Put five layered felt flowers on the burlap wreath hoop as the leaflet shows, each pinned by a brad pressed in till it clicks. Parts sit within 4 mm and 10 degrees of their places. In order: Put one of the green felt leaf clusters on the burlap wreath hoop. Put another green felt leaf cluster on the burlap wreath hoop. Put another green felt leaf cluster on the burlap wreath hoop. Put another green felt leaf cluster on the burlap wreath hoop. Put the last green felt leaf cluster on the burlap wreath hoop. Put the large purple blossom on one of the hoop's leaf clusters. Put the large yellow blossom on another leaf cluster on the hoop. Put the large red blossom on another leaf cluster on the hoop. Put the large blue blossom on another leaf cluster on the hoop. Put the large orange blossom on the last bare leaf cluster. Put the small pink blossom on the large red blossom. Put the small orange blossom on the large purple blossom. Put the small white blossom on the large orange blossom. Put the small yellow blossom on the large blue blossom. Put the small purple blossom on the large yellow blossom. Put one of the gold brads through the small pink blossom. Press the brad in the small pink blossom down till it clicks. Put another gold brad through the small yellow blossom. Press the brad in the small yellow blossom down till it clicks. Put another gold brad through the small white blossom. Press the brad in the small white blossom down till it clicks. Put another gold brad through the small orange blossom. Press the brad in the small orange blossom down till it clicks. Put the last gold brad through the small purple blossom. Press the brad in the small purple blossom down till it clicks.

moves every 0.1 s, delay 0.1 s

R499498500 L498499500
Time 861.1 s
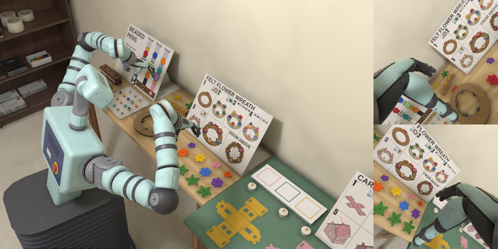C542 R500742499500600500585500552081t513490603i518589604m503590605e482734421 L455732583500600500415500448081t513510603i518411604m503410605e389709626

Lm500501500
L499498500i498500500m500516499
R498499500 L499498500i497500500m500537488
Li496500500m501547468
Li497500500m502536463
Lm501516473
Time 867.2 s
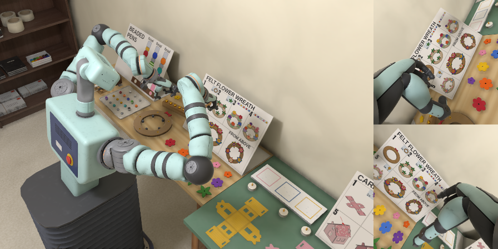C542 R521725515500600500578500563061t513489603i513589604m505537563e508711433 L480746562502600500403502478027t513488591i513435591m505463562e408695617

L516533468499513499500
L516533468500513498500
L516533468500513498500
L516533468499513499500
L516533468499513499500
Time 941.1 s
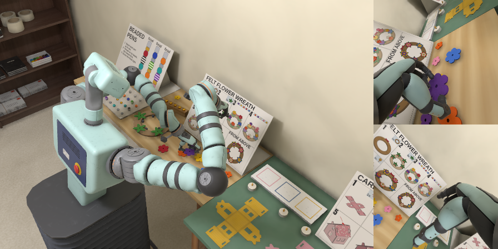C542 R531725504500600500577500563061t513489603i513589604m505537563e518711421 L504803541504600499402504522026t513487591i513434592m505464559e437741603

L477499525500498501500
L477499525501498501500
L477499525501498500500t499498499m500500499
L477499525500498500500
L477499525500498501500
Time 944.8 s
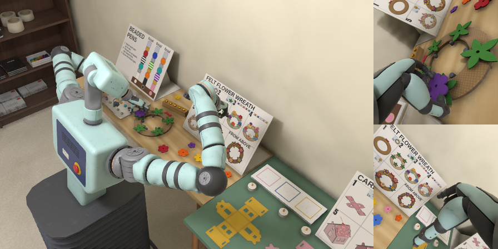C542 R530725504500600500577500563061t513489603i513589604m505537563e518711421 L442809614504600500400504500025t513486590i513434592m505464558e357724620

L499502498
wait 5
L500499499
hold
hold
hold
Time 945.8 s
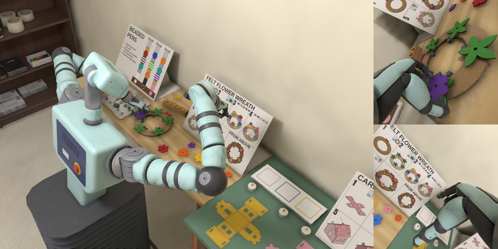C542 R530725504500600500577500563061t513489603i513589604m505537563e518711421 L442811614504600500400504500025t513486590i513434592m505464558e357725621

L499499500499500500500t500500501e504497501
Lt500500501i500501500
Lt500501500i500499500
Lt499501500i500498500
Lt499502500i500498500
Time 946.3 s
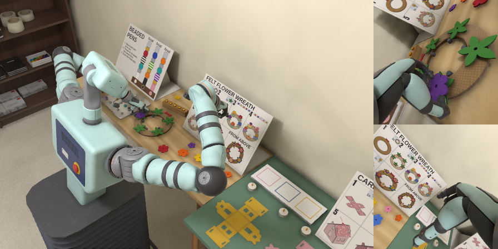C542 R530725504500600500577500563061t513489603i513589604m505537563e518711421 L442811614504600499400504500026t512487591i513433592m505464558e358724621

Li500498500
Lt501501500
Lt501501500m500500502
L499497499m500500503
L499494499m500500503
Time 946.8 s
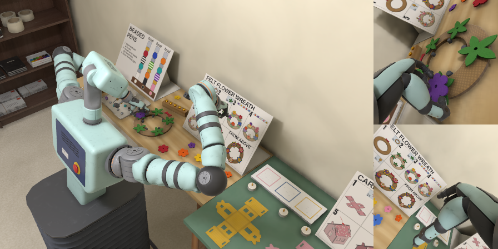C542 R530725504500600500577500563061t513489603i513589604m505537563e518711421 L442811614504600499400504500029t512489591i513431592m505464559e358724621

L500489498t500503501i500498501m500500502
L504486495501502500500
L509485490500504500500m500500501
L518487482500506500500
L526491475500507500500
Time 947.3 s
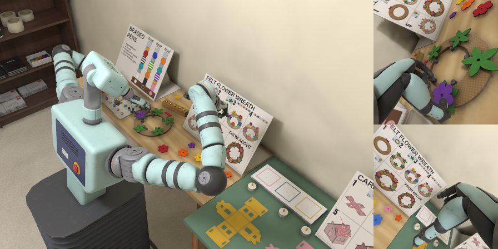C542 R530725504500600500578500563061t513489603i513589604m505537563e518711421 L445805611504600500400504504033t512492592i513429593m505464562e358722620

L533494468500508500500
L537496464500509500500e543508511
L538498463500508500500
L539498462500508500500
L539497462500509499500
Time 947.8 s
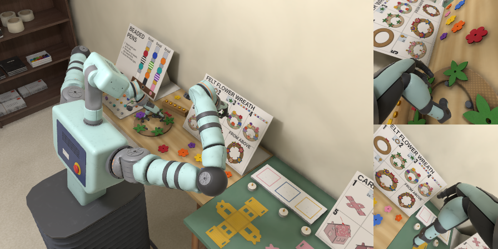C542 R531725504500600500578500563061t513489603i513589604m505537563e518712422 L464803592503600499402503519033t512492592i513429593m505464562e378726625

L538498462500509499500
L538499463500508499500
L538499463500508499500
L538498463500508499500e551503484
L538498463500508499500
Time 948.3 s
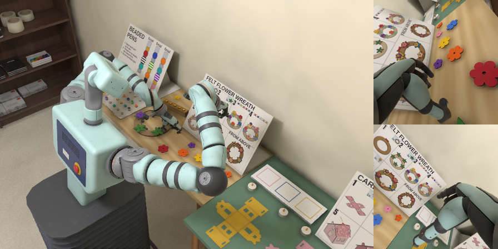C542 R531725504500600500578500563061t513489603i513589604m505537563e518711421 L486803571502600499406503535033t512492592i513429593m505464562e406732622

L538498463500508499500
L538499463500509499500
L538500464499509499500
L537502465499508499500
L532505470500508499500
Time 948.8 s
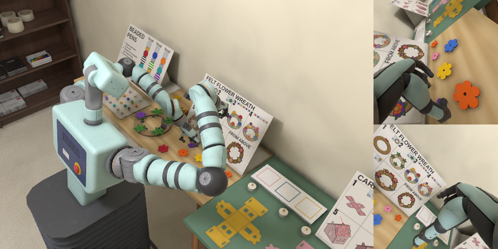C542 R531725504500600500578500563061t513489603i513589604m505537563e518711421 L507804550502600498413503550033t512492592i513429593m505464562e432733608

L525509477500508499500
L515512486500507498500
L507513494500505498500
L502508499
hold
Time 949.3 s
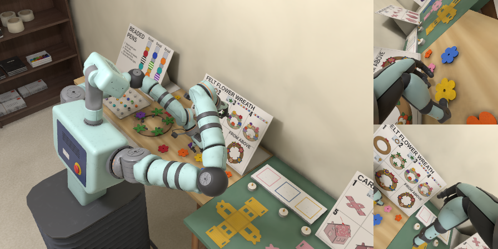C542 R531725504500600500578500563061t513489603i513589604m505537563e518711421 L517810540502600498420503560033t513492592i513429593m505464562e443740597

hold
hold
hold
hold
L497498501
hold
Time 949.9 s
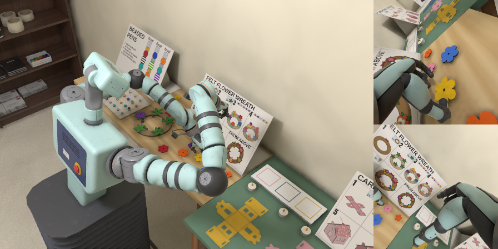C542 R531725504500600500578500563061t513489603i513589604m505537563e518711421 L518810541503600498420503560033t513492592i513429593m505464562e443741597

hold
hold
L499505500500501500500
L499510500500502500500
L499510500
L499507500
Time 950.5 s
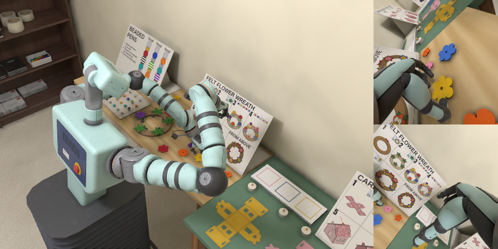C542 R531725504500600500578500563061t513489603i513589604m505537563e518711421 L517813541502600498421503561033t513492592i513429593m505464562e443743596

L498505500
L498504500
hold
Lt501497499i500503498
L499503500t501495499i500505498
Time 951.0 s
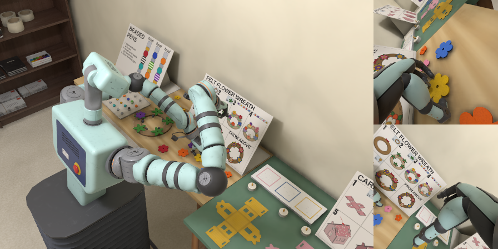C542 R530724504500600500577500563061t513489603i513589604m505537563e518711421 L517815541503600498421503562033t512492591i513429593m505464562e443745596

Li500505499
Lt501495500i500505500
Lt501498500i500501500
Li500501500m500500499
L499501499m500500498
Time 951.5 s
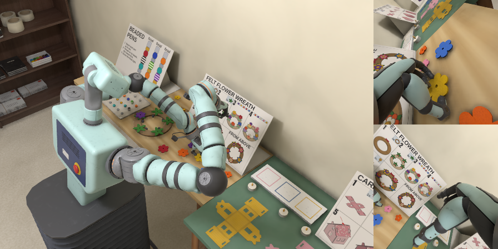C542 R530725504500600500577500563061t513489603i513589604m505537563e518711421 L517815541502600498421503562027t512488590i513434591m505464562e443745596

L499497499t501497500i500502500
L498491500m500500498
L497484502499499500500t500498500m500500498e499488504
L495480504500498500500
L491479510500497500500
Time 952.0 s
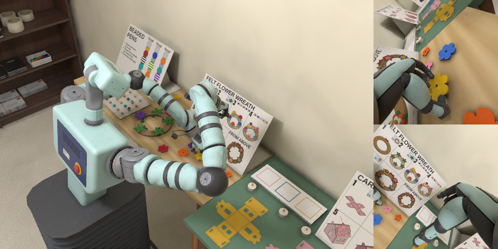C542 R531725504500600500578500563061t513489603i513589604m505537563e518711421 L517811542502600498421503561026t513487591i513434592m505464559e443742597

L487479518500496500500
L483484523500496500500
L481489525500496500500
L481494526500496500500
L481497527500496500500
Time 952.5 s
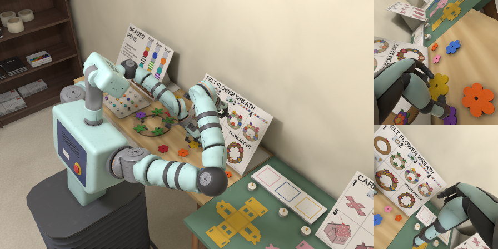C542 R531725504500600500577500563061t513489603i513589604m505537563e518711421 L510803553503600498416504555026t513487591i513434592m505464559e435734606

L480498526500496501500
L480498526500496501500
L481499526500496500500
L481499527500496500500
L480499527500496500500
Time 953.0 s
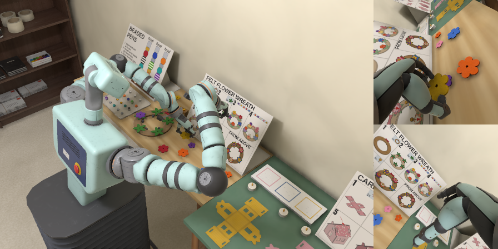C542 R531725504500600500577500563061t513489603i513589604m505537563e518711421 L500803568503600498412504548026t513487591i513434592m505464559e422732615

L480499527500496500500e477495510
L481499526500496501500
L481499526500496501500
L480499526500496500500
L481498527500496500500
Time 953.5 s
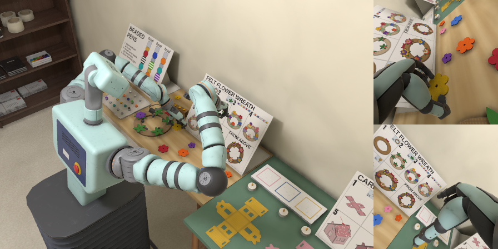C542 R531725504500600500577500563061t513489603i513589604m505537563e518711421 L490803583503600498409504541026t513487591i513434592m505464559e408730621

L481499526500496500500
L481499526500496500500
L481499526500496500500
L481499526500496501500
L481498527500496501500
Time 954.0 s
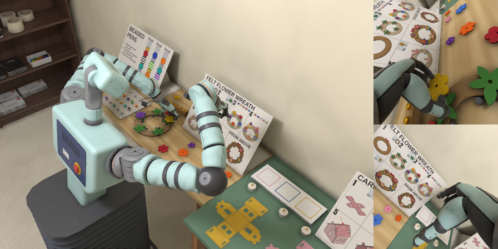C542 R530725504500600500577500563061t513489603i513589604m505537563e518711421 L480803598504600498406504534026t513487591i513434592m505464559e394729625

L481499527500496500500
L481499526501496500500
L481498526501496500500
L481499526500496500500
L482499525500496500500
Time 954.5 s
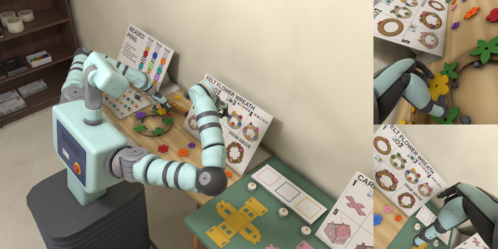C542 R530725504500600500577500563061t513489603i513589604m505537563e518711421 L470803614504600499404504526026t513487591i513434592m505464559e381729626

L485498522500497500500e489498499
L488499517500498501500
L494499509
L498498502500499500500
L499498499
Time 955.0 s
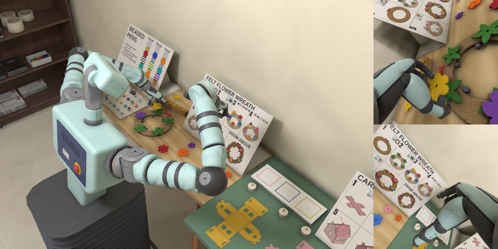C542 R530725504500600500578500563061t513489603i513589604m505537563e518712422 L464803623503600499403503522026t513487591i513434592m505464559e375728625

hold
hold
hold
L500499498
L501499498
hold
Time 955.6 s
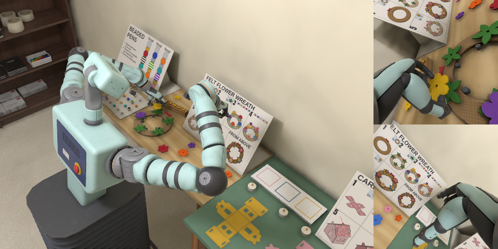C542 R530725504500600500578500563061t513489603i513589604m505537563e518712421 L464803623503600499402503522026t513487591i513434592m505464559e375728625

hold
L499498499
hold
L499502499
L498507499
L498511499501500500500
L498512499
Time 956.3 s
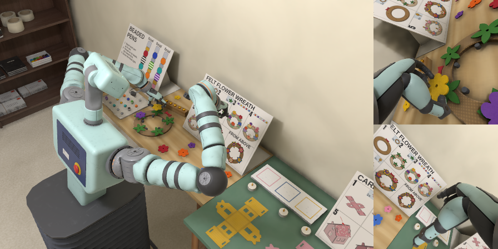C542 R530725504500600500577500563061t513489603i513589604m505537563e518712421 L464805622503600499402503522026t513487591i513434592m505464559e375729625

L499511499
L499508499
L499504500501499499500
hold
L499499499500500500500
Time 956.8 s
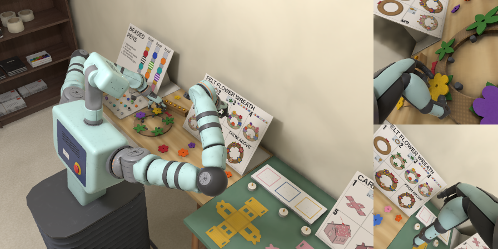C542 R530725504500600500577500563061t513489603i513589604m505537563e518712421 L464810623504600500402504521026t513487591i513434592m505464559e376732626

hold
hold
hold
hold
Lt500500501i500501500
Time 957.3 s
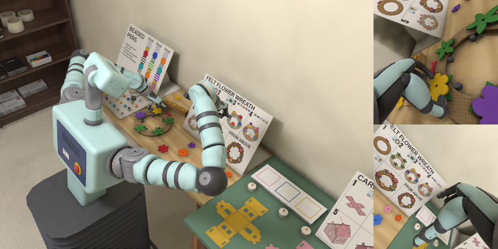C542 R530725504500600500578500563061t513489603i513589604m505537563e518712421 L464811623504600500402504521026t513487591i513434592m505464559e376732626

Lt499501500i500499500
Lt499502500i500498500
Lt499502500i500497500
Lt501502500
Lt501501500m500500501
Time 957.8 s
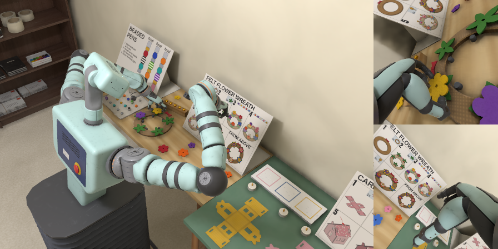C542 R530725504500600500577500563061t513489603i513589604m505537563e518712421 L464811623504600500402504521028t512489591i513432592m505464559e376732626

Lm500500502
L499495499t500501500m500500503
L499491499
L500486499
L500482499
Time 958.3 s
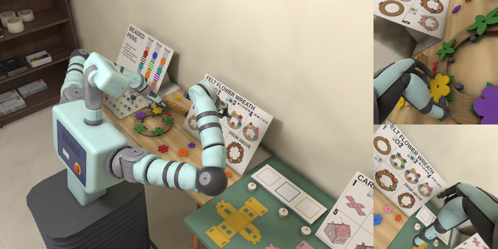C542 R530725504500600500577500563061t513489603i513589604m505537563e518712421 L464809623504600500402504521030t513490591i513431592m505464561e376731625

L500476499m500500501
L499469499
L499465499
L499467499
L500476499
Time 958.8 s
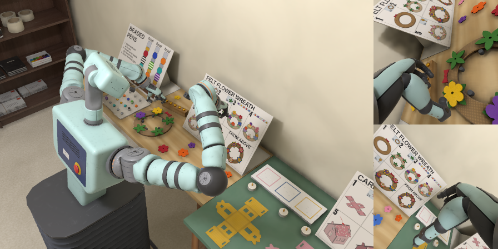C542 R530725504500600500577500563061t513489603i513589604m505537563e518712421 L464795623504600500402504521031t513490591i513431592m505464562e372725624

L500488500
hold
hold
hold
hold
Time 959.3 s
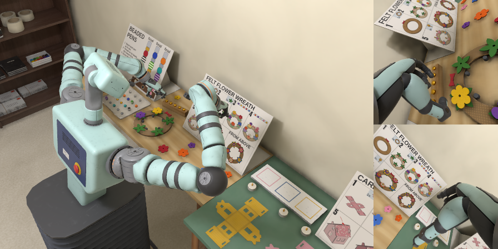C542 R531725504500600500577500563061t513489603i513589604m505537563e518712422 L464789623504600500402504521031t513490591i513431592m505464563e371723624

Le499512501
Le496520502
L499499499e496524502
L499499499e495526501
Le498528501
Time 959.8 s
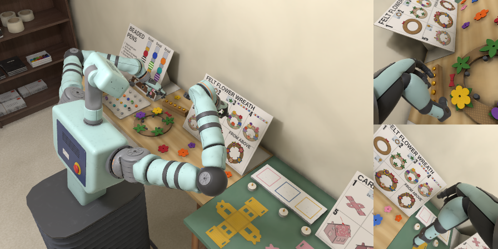C542 R530725504500600500577500563061t513489603i513589604m505537563e518711421 L464789622503600500402503521031t513490591i513431592m505464563e369729624

Le498529500
Le499532499
Le501533498
Le503537496
Le505539494
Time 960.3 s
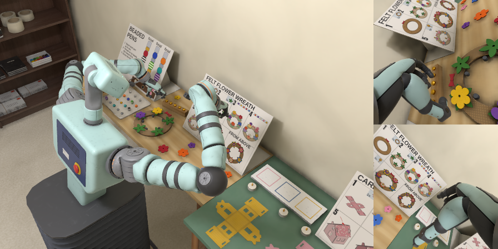C542 R530725504500600500577500563061t513489603i513589604m505537563e518711421 L464789622503600500402503521031t513490591i513431592m505464563e367746624

Le507536493
hold
Le504508499
hold
hold
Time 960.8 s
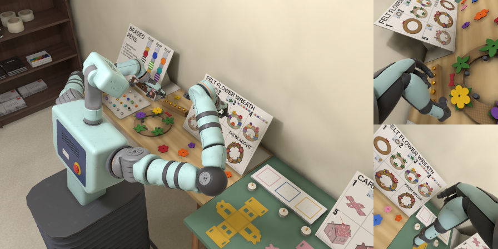C542 R530725504500600500577500563061t513489603i513589604m505537563e518711421 L464789622504600500402504521031t513490591i513431592m505464563e369759621

hold
Rt500505501i500495501 L494496502500496500500
Rt500509500i500490499 L488494505500492500500
R497503504t500511496i500488494 L482493507500488500500
R495509509500499500500t500513489i500488488 L475492510500484500500
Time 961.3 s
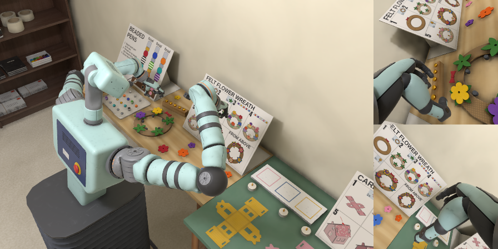C542 R530725504500600500578500563050t513496604i513580604m505537563e518711421 L461788624504600500401504513031t513490591i513431592m505464563e366758621

R493515515501497499500t500512493i499493497 L467489514500482500500
R492520520501497499500t500514499i500488499m500500498 L461487517499482501500
R490525526500497500500t500501497i500499496m500500499 L458486518499482501500e463467487
R489530531500497500500t500503498i501497498 L455486519500482501500e464462483
R488532533501497500500t501512495i502490497m500500498 L455486519500482501500
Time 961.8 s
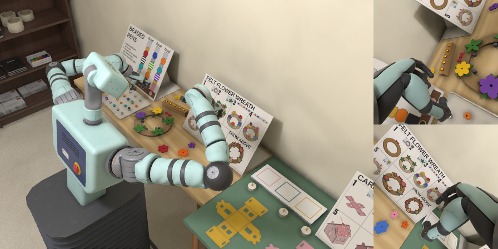C542 R527736516500600500574500567028t513511596i513567595m505537561e524715429 L441782633503600501402503478031t513490591i513431592m505464563e347743617

R487533533501497500500t500497497i500503498m500500501 L457485519499482501500
R487532532501497499500t500501500i500497498m501500500 L456485518500483501500
R486533531501497499500t500496499i500500497m500500502 L454485519500482501500
R483533529501497500500t500499497i500502498 L453485520500481501500
R479534527501497500500t500494498i499507499 L454485520500481501500
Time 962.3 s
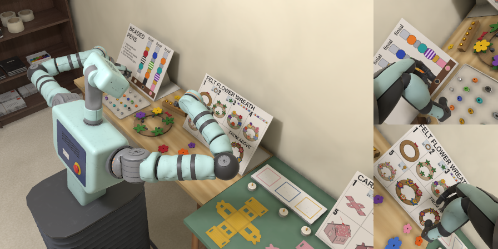C542 R520756535501600500570499571024t513514593i514563592m505537562e532725448 L417774645503600501415503447031t513490591i513431592m505464563e329739606

R476534523501497499500 L454485520500482501500
R473533520501497499500 L454485520500482502500
R469532516501497500500e498527531 L454485519499482502500
R466532513501497500500 L454485519499481501500
R465532511501497500500 L454485519500481501500
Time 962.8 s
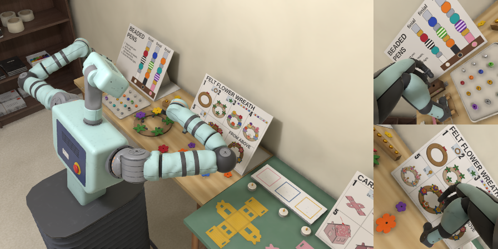C542 R505775547501600501566498575033t513508592i513570592m505537563e533738466 L392767657502600500438501421031t513490591i513431592m505464563e320744597

R464531509501497500500 L455486519500482502500
R464530509501496500500 L458487518500482501500
R464531509501496500500 L461488516500482501500
R466532508501497500500 L467489513500484501500
R468532507500497500500 L474491509500487501500
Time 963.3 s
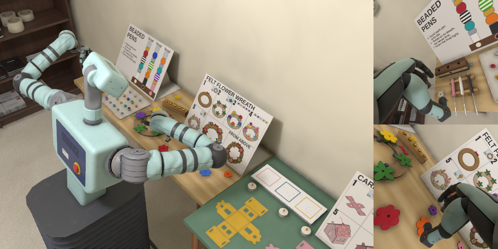C542 R485793554502600502561497579033t513508592i513570592m505537563e528751483 L370760667501600500468500405031t513490591i513431592m505464563e317742593

R474530506500497500500 L485495504500493501500
R481526504501497500500
R489521502501497500500
R495515500
R498507499
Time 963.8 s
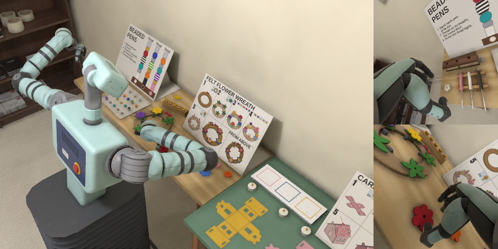C542 R474808557502600502557497582033t513508592i513570592m505537563e520764491 L365759669500600500476500403031t513490591i513431592m505464563e316741592

hold
hold
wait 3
R500498497 L500497498
R500497497
hold
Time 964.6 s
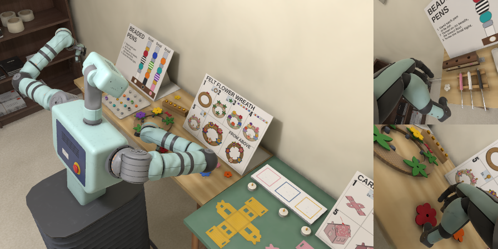C542 R474810557502600503557497582033t513508592i513570592m505537563e520765491 L365759669500600500476500403031t513490591i513431592m505464563e316741592

hold
L500498499
R500500499
R499505498
R499510498500499500500
R499511499
